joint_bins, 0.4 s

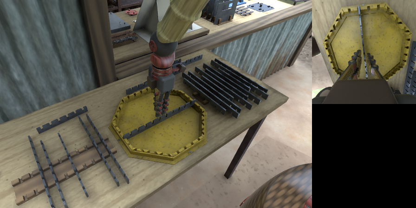R joints -5 28 38 83 0 31 -87, 613 50 95, 1 0 -100, 100 3 1, 18. Torso joints 381. Base. Camera 141 358 662, 61 -38 -69, -50 -86 3

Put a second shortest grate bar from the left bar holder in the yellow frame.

108 124 126 129 129 133 202 35 128 128 128 128
